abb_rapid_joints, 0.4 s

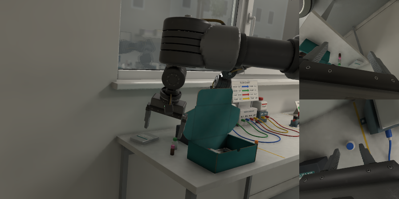R joints 97 28 -128 63 -52 4 -26, 705 -380 908, 29 -12 -95, -40 -92 -1, 54. L joints 94 44 -97 105 -69 -5 82, 572 257 978, 26 -19 -95, 91 39 17, 110. Torso joints 762. Base. Camera 57 988 1248, 61 -77 -18, -77 -63 7
T_ROB_R: MoveAbsJ [97.2,27.7,-127.8,63.1,-52.3,4.4,-26.0], vmax, fine, tool0;
T_ROB_R: g_MoveTo 53.6;
T_ROB_L: MoveAbsJ [94.4,44.2,-96.6,104.8,-68.5,-5.5,82.0], vmax, fine, tool0;
T_ROB_L: g_MoveTo 110.0;
Set_torso [761.5];
Set_base [0.0,0.0,0.0];

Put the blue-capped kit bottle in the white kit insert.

T_ROB_R: MoveAbsJ [92.9,26.0,-128.1,58.0,-49.5,4.9,-27.5], vmax, fine, tool0;
T_ROB_R: g_MoveTo 42.6;
